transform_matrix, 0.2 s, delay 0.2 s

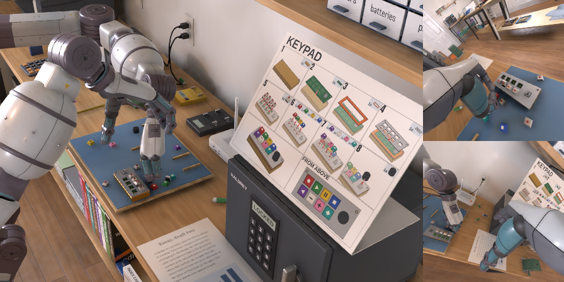R 498 -546 340, 0 0 -100, 100 0 0, 119, tips 21 -14 152, 30 130 154, 6 130 155. L 576 -378 64, -1 1 -100, 34 94 1, 0, tips 24 -46 133, 27 -71 135, 9 -54 93. Camera 243 -1536 1018, 34 75 -57, 92 -40 1
right matrix: 0.000 1.000 0.001 0.498 1.000 0.000 0.001 -0.546 0.001 0.001 -1.000 0.340; gripper: 0.119; thumb: 0.021 -0.014 0.152; index: 0.030 0.130 0.154; middle: 0.006 0.130 0.155
left matrix: -0.940 0.342 -0.010 0.576 0.342 0.940 0.010 -0.378 0.013 0.006 -1.000 0.064; gripper: 0.000; thumb: 0.024 -0.046 0.133; index: 0.027 -0.071 0.135; middle: 0.009 -0.054 0.093

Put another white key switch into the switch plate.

right matrix: 0.000 1.000 0.001 0.498 1.000 0.000 0.000 -0.546 0.000 0.001 -1.000 0.340
left matrix: -0.992 -0.127 -0.002 0.595 -0.127 0.992 0.000 -0.364 0.002 0.000 -1.000 0.052; thumb: 0.024 -0.047 0.132; index: 0.027 -0.070 0.135
